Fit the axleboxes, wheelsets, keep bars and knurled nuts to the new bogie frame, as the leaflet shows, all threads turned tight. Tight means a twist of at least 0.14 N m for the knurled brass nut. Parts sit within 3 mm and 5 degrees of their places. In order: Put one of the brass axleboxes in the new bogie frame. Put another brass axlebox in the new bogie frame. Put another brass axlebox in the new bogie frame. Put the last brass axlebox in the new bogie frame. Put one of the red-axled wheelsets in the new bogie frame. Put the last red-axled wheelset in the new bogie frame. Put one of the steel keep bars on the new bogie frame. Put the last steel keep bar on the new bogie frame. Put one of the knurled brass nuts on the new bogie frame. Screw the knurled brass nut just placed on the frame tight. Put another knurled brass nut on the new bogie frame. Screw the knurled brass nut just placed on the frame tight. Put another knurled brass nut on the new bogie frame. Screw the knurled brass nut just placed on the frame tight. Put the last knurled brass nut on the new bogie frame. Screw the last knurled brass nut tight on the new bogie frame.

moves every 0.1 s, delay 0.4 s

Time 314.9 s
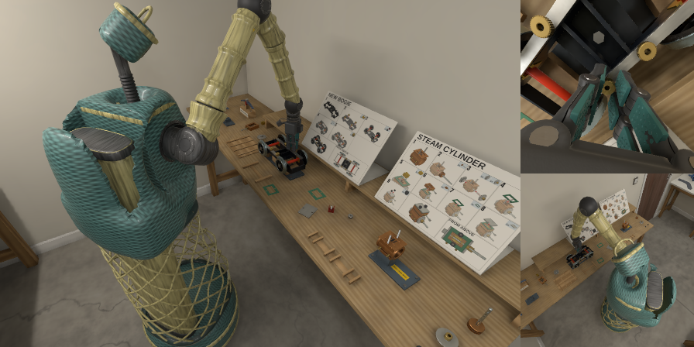C537 R538692566500600500569500573016e495527530

R498489501500495500508
R499489501500475500500
R499497498500455500500
R501501498500447501500
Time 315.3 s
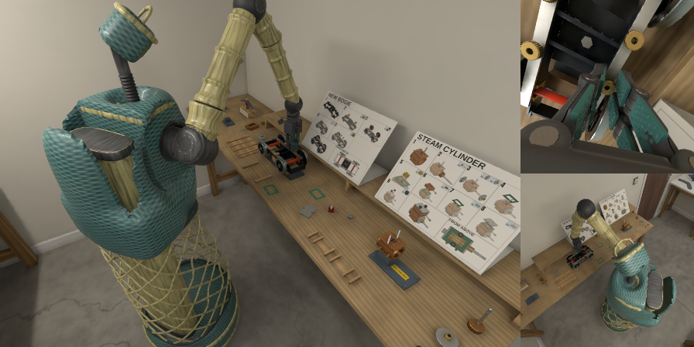C537 R538692566500600500577500564016e493527531

R502502499499446501500e530502472
R500500500499446500500
R498499500500446500500
R499499500500446500500
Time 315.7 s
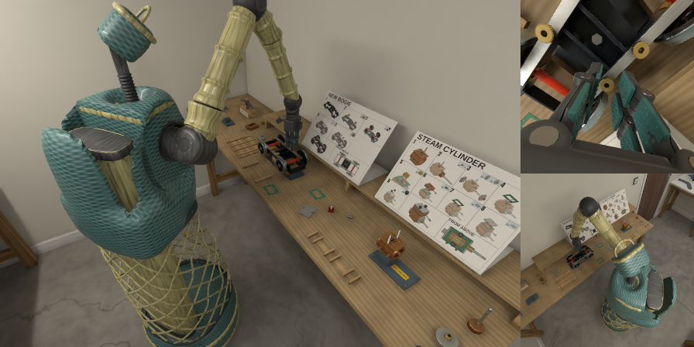C537 R538689566500600500540500592024e500526522

R500501500499447500500e530509472
R500501500499447500500
R500500500500446500500
R499499500500446500500
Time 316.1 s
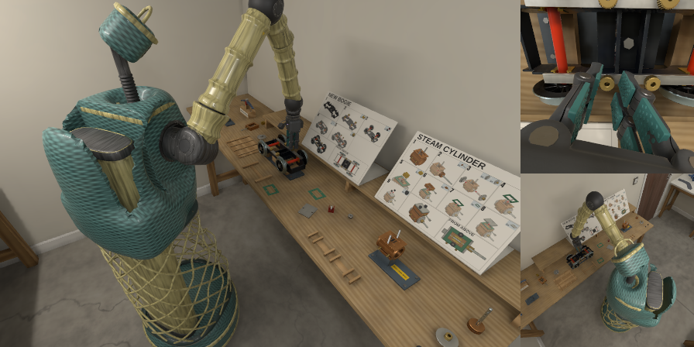C537 R538689566500600500458500591024e513527510

R499500500499446500500e533519469
R500501500499446500500
R500501500499447501500
R499500500499447501500e529525472
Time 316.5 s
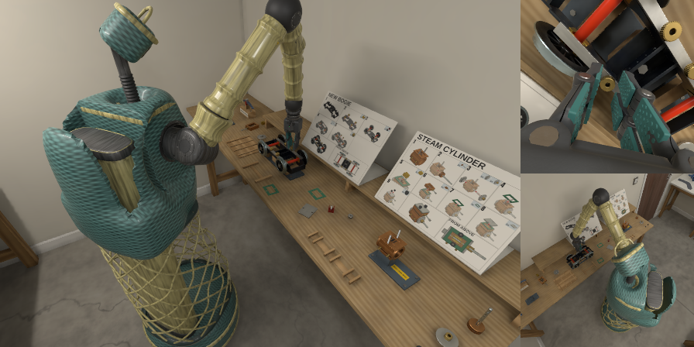C537 R538689566500600500405500530024e526533497

R499500500500446500500
R499500500500446500500e524525476
R499500500499446500500
R499500501499446500500e520524481
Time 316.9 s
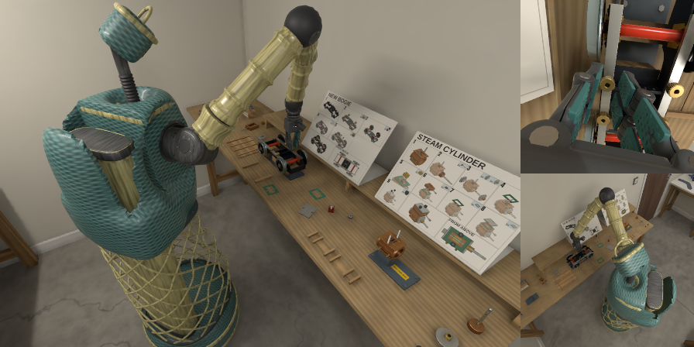C537 R538689566500600500414500450024e540543484

R499500501500446501500
R499500500500447501500e516523483
R499500499499448500500
R499500500499449500500e512519489
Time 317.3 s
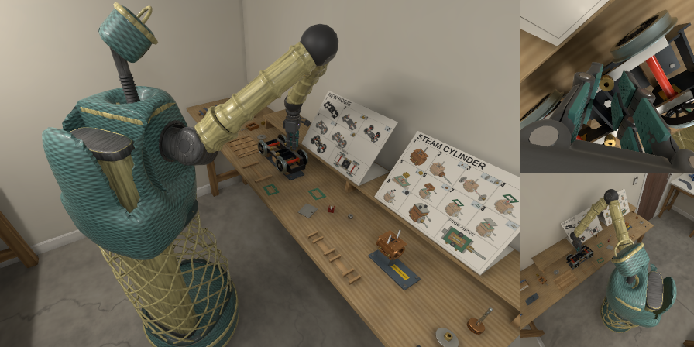C537 R538689566500600500479500402024e550554475

R499500501500449500500
R500500500500448501500e510519489
R500500500499449501500
R499502500500465500500e505512497
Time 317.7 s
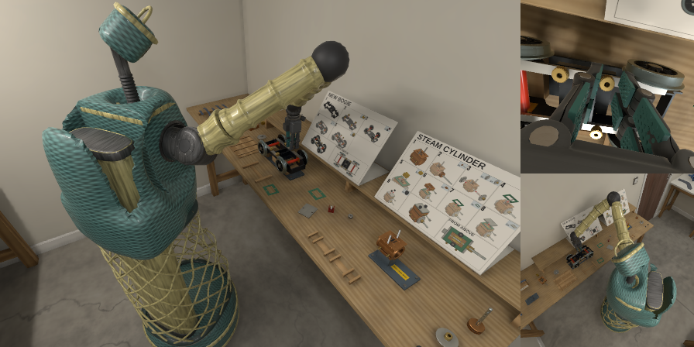C537 R538689566500600500557500418024e556563469

R499506501500486500500
R499506500500497500500
hold
hold
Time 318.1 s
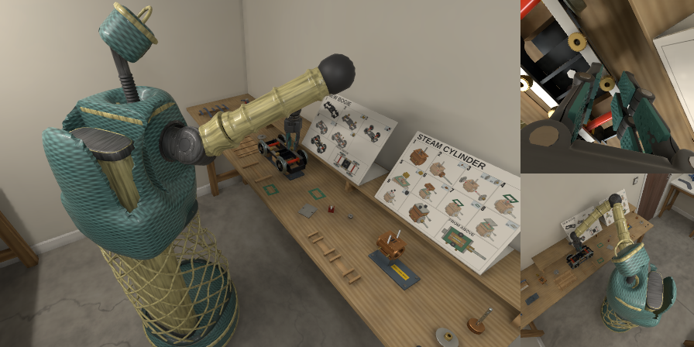C537 R538689566500600500598500480024e560570465

R499499500500500500476
hold
hold
R498499501
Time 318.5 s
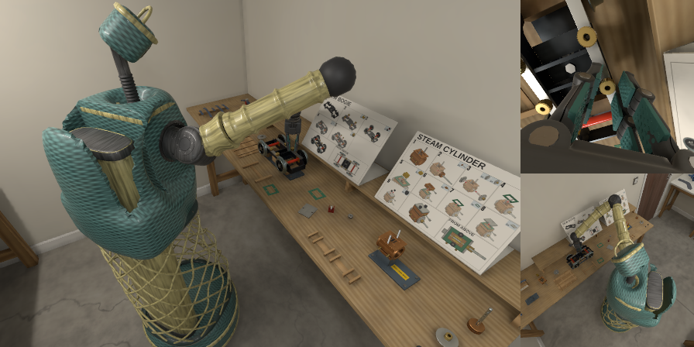C537 R538691566500600500599500486024e560570466

R498499501500501500500
R499499501500516500500
R499499501500537500500e496491505
R499499501501549499500
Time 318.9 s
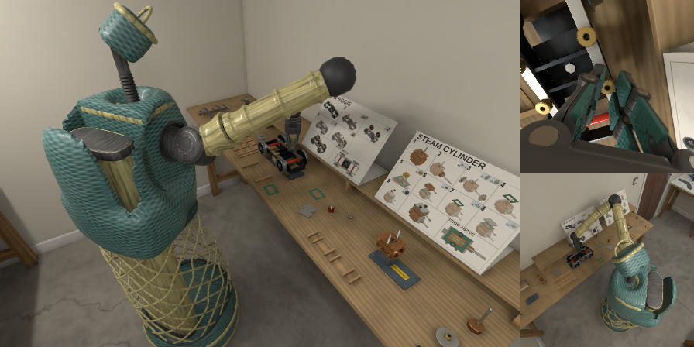C537 R538691566500600500599500486016e560570466

R499499501501552499500e491485509
R499499501500552499500
R499499501500551500500e489482511
R499499501501552499500
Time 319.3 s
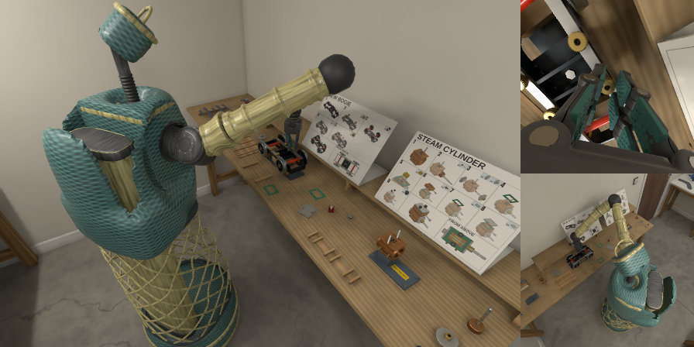C537 R538691566500600500587500451016e558566468

R499499500501553499500e486479514
R499499500500554499500
R499499500500554500500e482477518
R499499500500554499500e481477519
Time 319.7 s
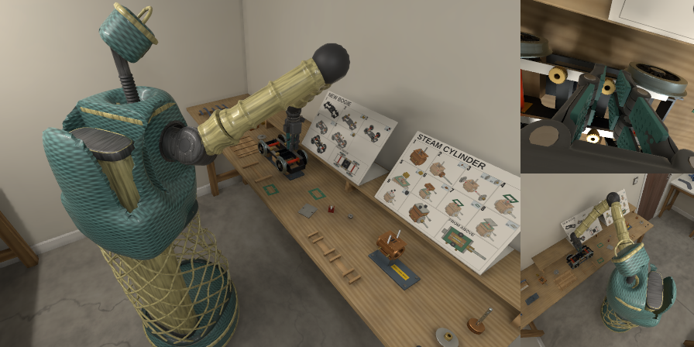C537 R538691566500600500526500403016e553558473

R499499500500555499500
R499499500500554499500
R499498500500554499500e472475527
R499498500500554499500
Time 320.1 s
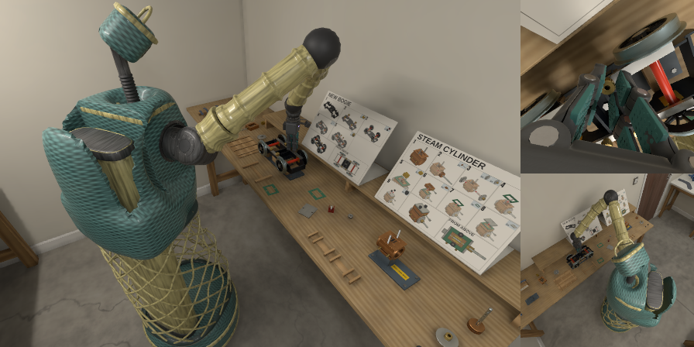C537 R538691566499600500446500416016e546549481

R499498499500554499500
R499498500500554499500e467479531
R499498500500554499500
R499498500500554499500
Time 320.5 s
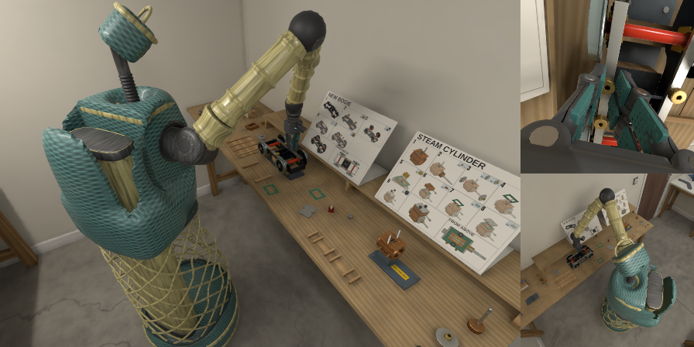C537 R538691566499600500401499484016e534539492

R499497500500554499500e468487531
R499497500499553499500
R499497500499554499500
R499497501500554499500
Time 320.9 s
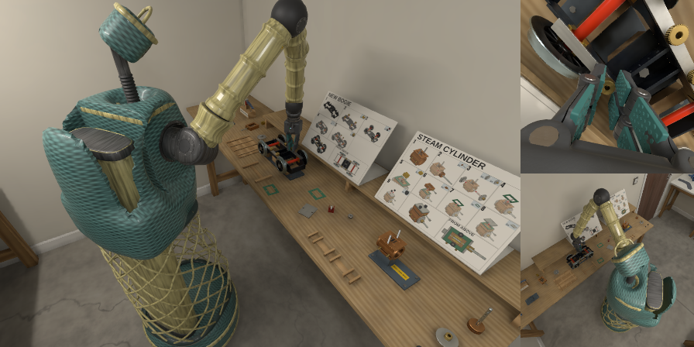C537 R538692566499600501422499563016e520531505

R499497500500553499500e471495525
R499497501500554499500
R498497501500554499500
R498497501500543499500
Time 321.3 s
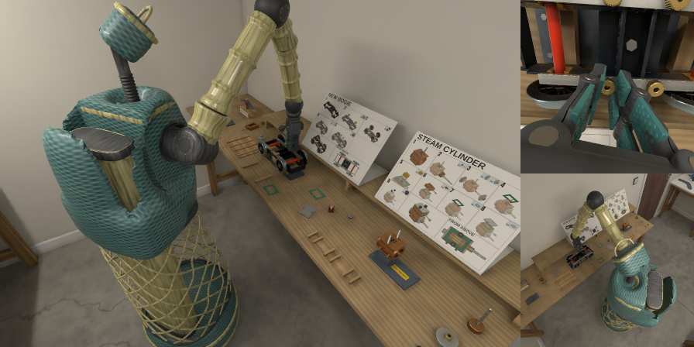C537 R538692566499600500495500600016e508528518

R498497501500521499500
hold
hold
R498493501500499500510
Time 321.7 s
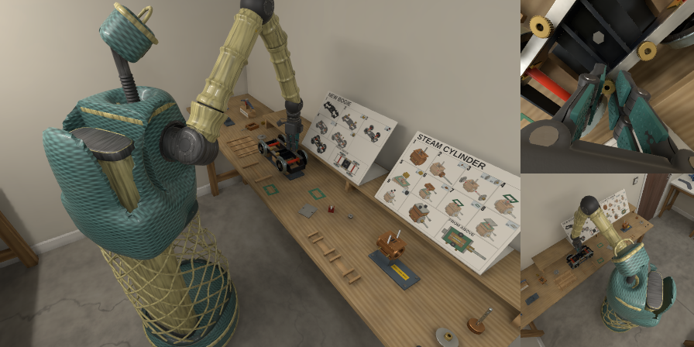C537 R538692566500600500569500572016e496527528

R498489501500495500508
R498489501500476500500e512493480
R499495498500456501500e526497472
R502501498499447501500e529501473
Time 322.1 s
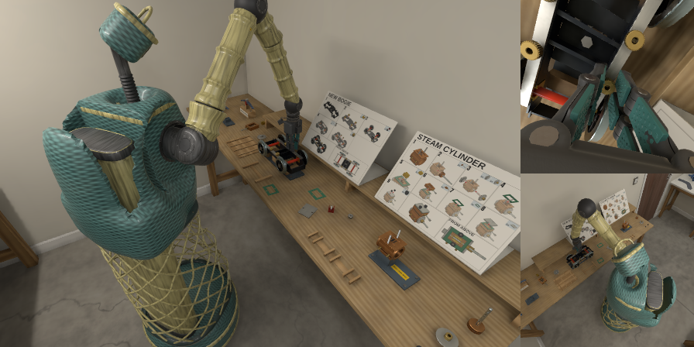C537 R538692566500600500577500564016e494527530

R502502499499445501500
R499500501499445500500
R498499500500446500500
R499500499500447500500
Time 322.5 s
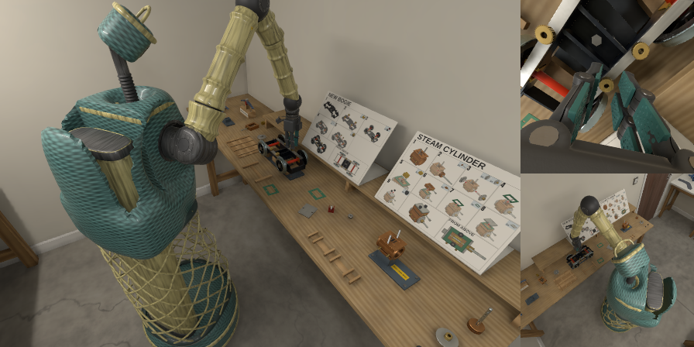C537 R538689566500600500541500591024e502526520

R500501500499446501500e532511470
R501501500499446501500
R500500500500447500500
R499499500500447500500e532517469
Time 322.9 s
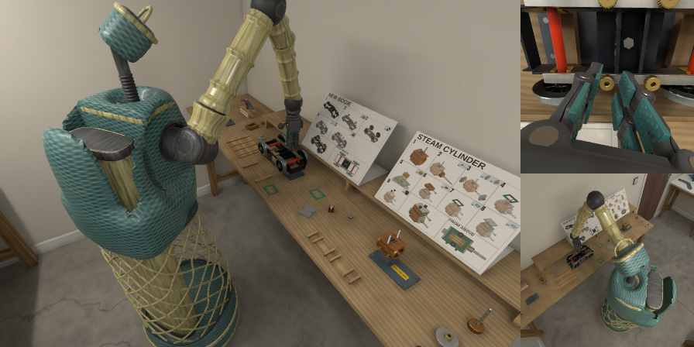C537 R538689566500600500459500591024e515528509

R498499500499446500500
R500501500499446500500e531523470
R500501500499447500500
R499500500500447501500
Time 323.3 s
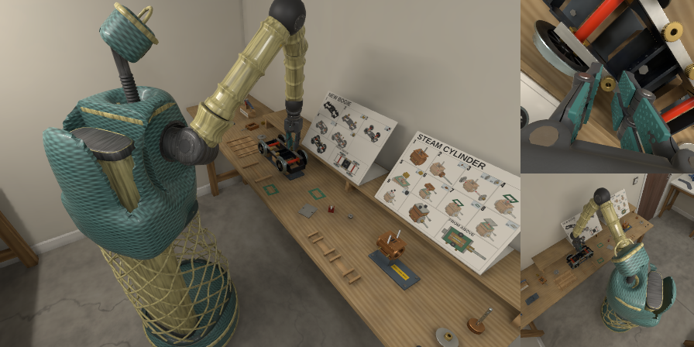C537 R538689566500600500405500530024e529535495

R498499501500446501500e527526474
R499500500500446500500
R500501500499446500500e521525480
R500501500499446500500
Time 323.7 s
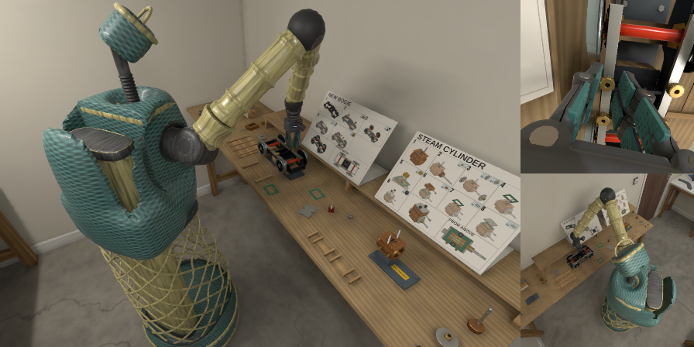C537 R538689566500600500414500450024e542545482

R499500500500446501500e516523484
R498500500500447501500e514522486
R499500501500448500500e512521488
R500500501499449500500
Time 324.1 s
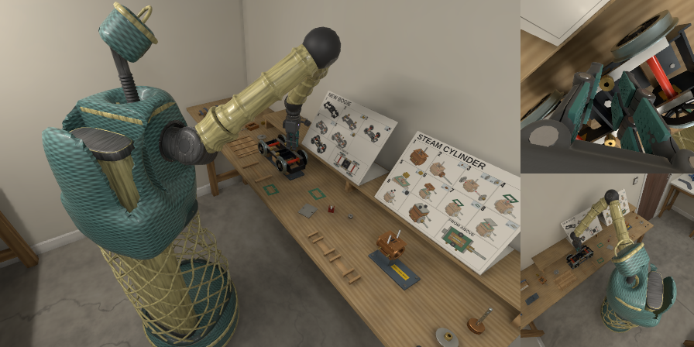C537 R538689566500600500479500402024e552556473

R500500500499449500500e510518490
R499499500500449500500
R499499500500449501500e508516491
R499502500500464501500
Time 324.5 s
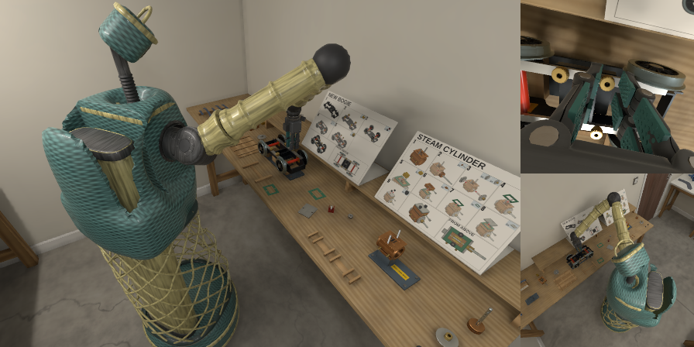C537 R538689566500600500557500418024e557565468

R499507500500486500500
R499506500
hold
R499499500500500500500
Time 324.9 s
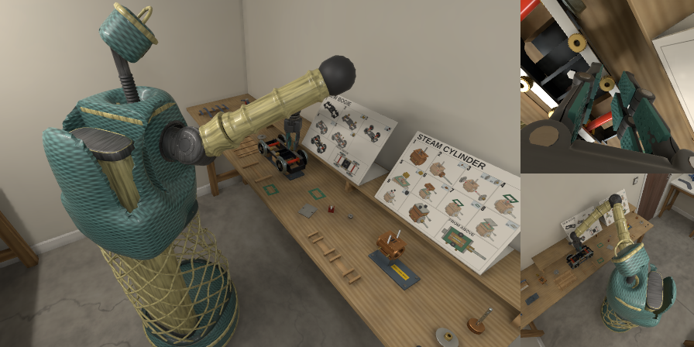C537 R538689566500600500598500479024e561571464

hold
R500500501500500500476
hold
hold
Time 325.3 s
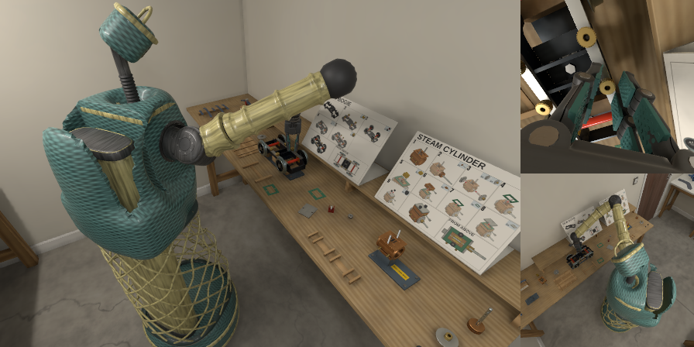C537 R538691566500600500599500485024e561572465

R499499501
hold
R499499501500516500500
R499499501500537500500e496491505
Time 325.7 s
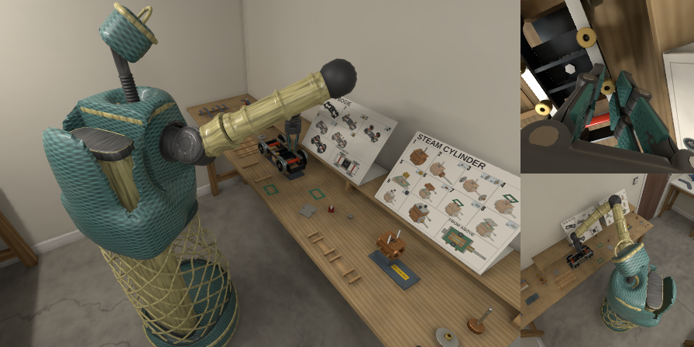C537 R538691566500600500599500486016e561572465

R499499501500548499500
R499499501501552499500e492485508
R499499501501552499500
R499499500500552499500e490483510
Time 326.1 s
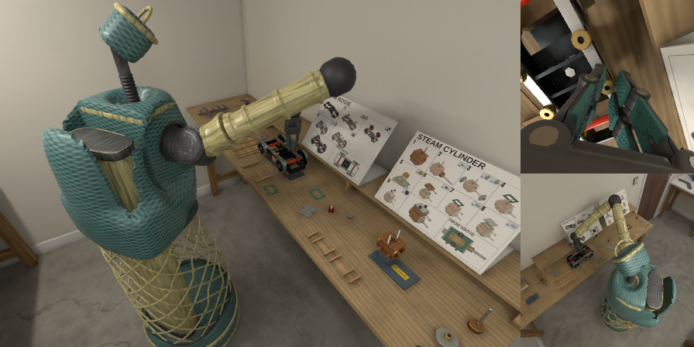C537 R538691566500600500592500460016e560570467

R499499501500552499500
R499499501500552499500e488480513
R499499501501551499500
R499499500501553499500
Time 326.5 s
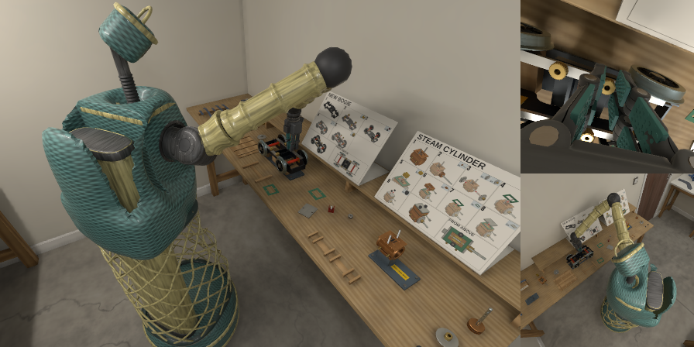C537 R538691566500600500535500406016e556563471

R499499500500554499500e481476519
R499498501500554500500
R499498500500554500500
R499498500500554499500e474474526
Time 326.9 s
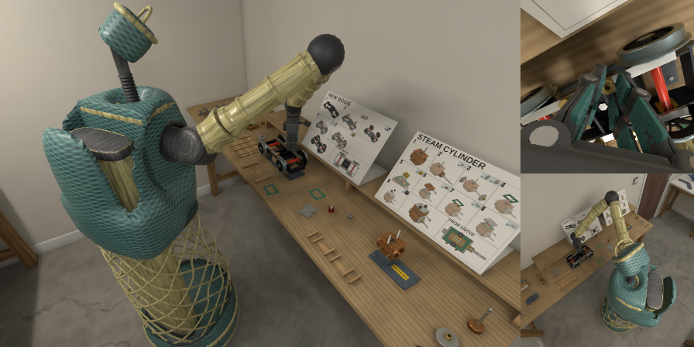C537 R538691566500600500457500410016e550553477

R499498500500555499500
R499498500500554499500
R499498500500554499500e468478530
R499498500500554499500
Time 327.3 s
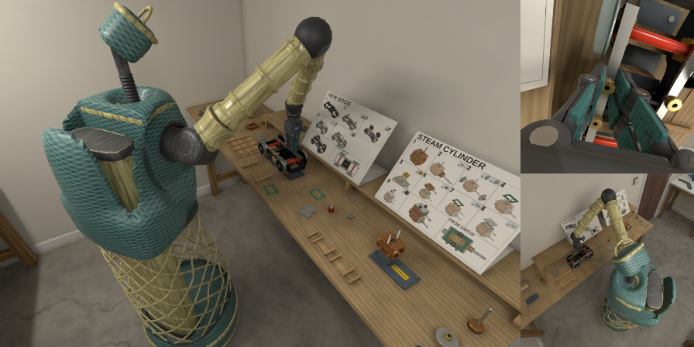C537 R538692566499600500404499471016e540543487

R499497500500554499500
R499497500500554499500e468485531
R499497500500554499500
R499497500500554499500
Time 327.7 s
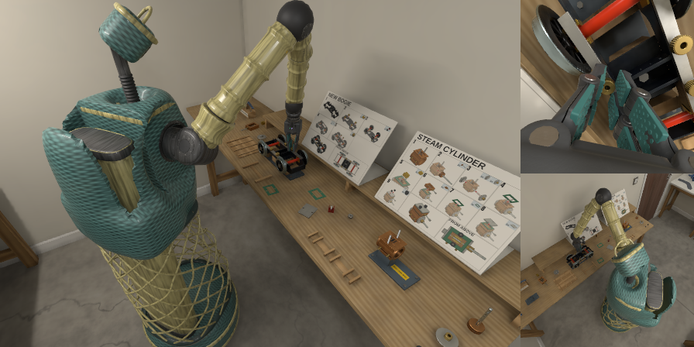C537 R538692566499600501415499552016e527534499

R499497500500546500500
R499498500500525500500
hold
R499498501
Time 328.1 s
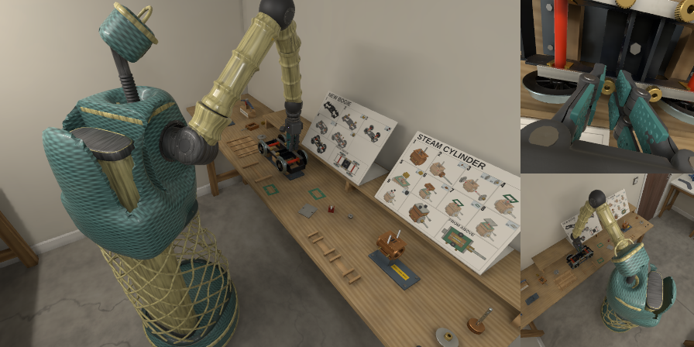C537 R538692566500600500481500598017e513529513

hold
hold
R499498501500519500500
R499497500500540500500e481496516
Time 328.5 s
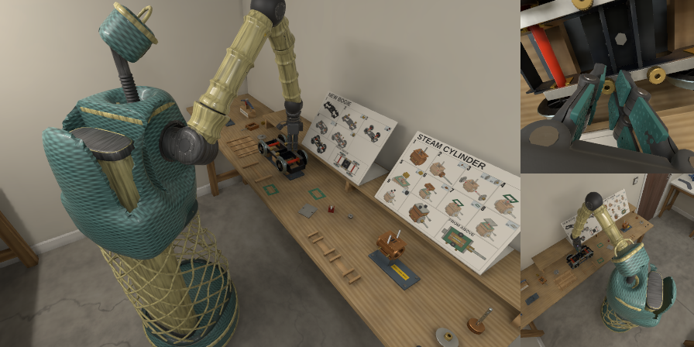C537 R538692566500600500504500600016e509528516

R499498500500547499500
R499498500500544499500
R499498500500528499500
R499498500500509500500
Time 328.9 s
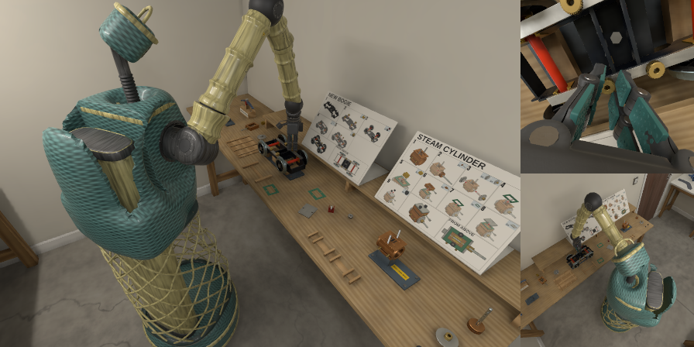C537 R538692566499600500533500594017e506528520

hold
R499499500
hold
hold
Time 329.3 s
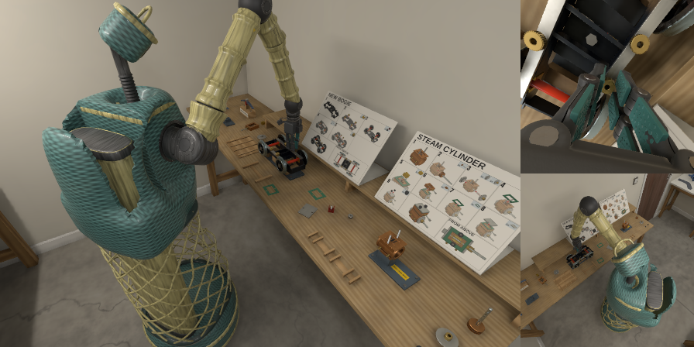C537 R538692566500600500569500572016e499527526

R499499500500500500510
R499499500500500500508
hold
hold
hold
